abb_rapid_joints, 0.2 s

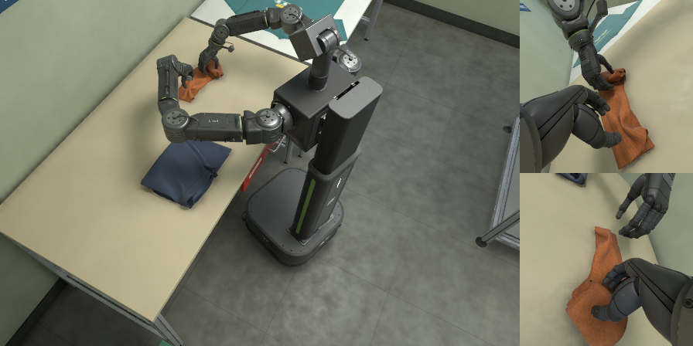R joints 98 7 -114 61 127 -50 -37, 590 46 853, -3 -14 -99, 21 97 -14, 40, tips 13 13 104, 18 65 105, 3 65 105, -10 65 102, -24 67 92. L joints 88 53 -88 90 108 -58 -33, 564 193 897, 0 0 -100, -43 90 0, 39, tips 13 -13 104, 17 -65 105, 4 -65 105, -11 -66 102, -23 -68 92. Torso joints 620. Base. Camera -481 847 2158, 35 -39 -86, -69 -72 5
T_ROB_R: MoveAbsJ [98.2,7.2,-114.0,60.6,126.5,-49.8,-37.5], vmax, fine, tool0;
T_ROB_R: g_MoveTo 39.6;
T_ROB_R: Set_thumb [12.5,13.0,104.2];
T_ROB_R: Set_index [17.6,65.4,105.0];
T_ROB_R: Set_middle [3.1,65.1,104.9];
T_ROB_R: Set_ring [-10.2,64.5,102.4];
T_ROB_R: Set_little [-23.5,66.7,91.8];
T_ROB_L: MoveAbsJ [88.3,52.8,-88.5,89.7,108.1,-57.6,-33.0], vmax, fine, tool0;
T_ROB_L: g_MoveTo 39.4;
T_ROB_L: Set_thumb [12.7,-13.3,104.4];
T_ROB_L: Set_index [17.3,-65.3,105.0];
T_ROB_L: Set_middle [3.7,-65.2,104.9];
T_ROB_L: Set_ring [-10.8,-65.6,102.5];
T_ROB_L: Set_little [-23.3,-68.1,91.6];
Set_torso [619.7];
Set_base [0.0,0.0,0.0];

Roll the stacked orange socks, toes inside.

T_ROB_R: MoveAbsJ [95.7,11.1,-110.6,63.5,127.1,-44.8,-40.4], vmax, fine, tool0;
T_ROB_R: g_MoveTo 37.5;
T_ROB_R: Set_thumb [12.4,14.4,104.1];
T_ROB_R: Set_index [17.6,64.6,105.0];
T_ROB_R: Set_middle [3.1,64.2,105.0];
T_ROB_R: Set_ring [-10.1,64.6,102.4];
T_ROB_R: Set_little [-23.4,66.9,91.8];
T_ROB_L: g_MoveTo 39.2;
T_ROB_L: Set_thumb [12.8,-13.2,104.4];
T_ROB_L: Set_middle [3.7,-64.8,104.9];
T_ROB_L: Set_ring [-10.8,-65.3,102.4];
T_ROB_L: Set_little [-23.2,-68.3,91.6];
Set_base [-0.1,0.0,0.0];
